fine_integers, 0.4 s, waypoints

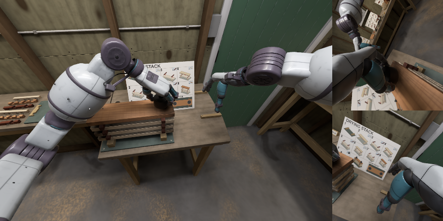R 609 -270 1079, 2 16 -99, 100 4 3, 119, tips 21 -14 152, 30 128 154, 6 130 155. L 598 -30 1100, 36 -14 -92, 36 93 0, 58, tips 22 -16 153, 30 -96 155, 6 -94 155. Base. Camera 184 -9 1468, 68 -7 -73, -11 -99 0
60935,-26983,107875,-21032,-21980,-1933,11900,2128,-1390,15169,2996,12774,15422,555,13022,15468,59814,-3039,109987,5086,27070,-1022,5835,2208,-1633,15349,3020,-9573,15466,645,-9442,15465,0,0,0

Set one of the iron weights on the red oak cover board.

60856,-26978,107929,-21035,-21984,-1942,11900,2148,-1332,15155,2998,12974,15390,558,13044,15466,59823,-2983,108704,5085,27051,-1016,4332,2361,-5644,14437,2909,-6871,14859,683,-8008,15006,6,-18,-1
